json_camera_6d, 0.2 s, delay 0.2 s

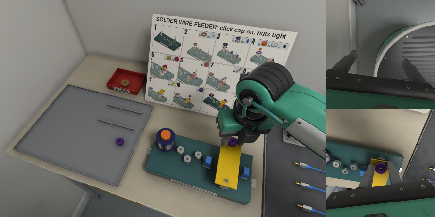R 184 86 508, 3 59 81, 100 -6 1, 34. L -406 589 827, 7 47 88, 91 33 -25, 110. Camera 1434, -3 -60 -80
{"right": {"position": [0.184, 0.086, 0.508], "rotation": [-0.054, -0.803, 0.593, 0.998, -0.062, 0.007], "gripper": 0.034}, "left": {"position": [-0.406, 0.589, 0.827], "rotation": [0.404, -0.822, 0.402, 0.912, 0.326, -0.249], "gripper": 0.110}}

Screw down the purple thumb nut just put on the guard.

{"right": {"position": [0.184, 0.086, 0.508], "rotation": [-0.175, -0.789, 0.588, 0.984, -0.158, 0.080], "gripper": 0.000}, "left": {"position": [-0.406, 0.589, 0.827], "rotation": [0.405, -0.821, 0.402, 0.911, 0.327, -0.250], "gripper": 0.110}}
